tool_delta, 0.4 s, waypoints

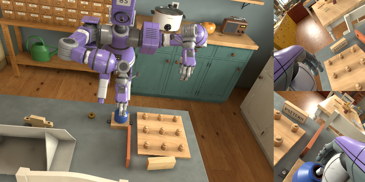R 32 779 807, 0 100 0, 4 0 -100, 55, tips 15 12 124, 24 82 125, 6 82 125, -10 40 64. L 317 582 899, 0 100 0, -12 0 99, 46, tips 15 -16 125, 24 -77 126, 7 -77 126, -10 -40 66. Base. Camera 888, 9 62 78, 99 -14 0

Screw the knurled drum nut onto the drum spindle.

R500500487500500500501t500500500i500500500m500500500r500500501 L500500500500500500501t500500500r500500500 B500500500
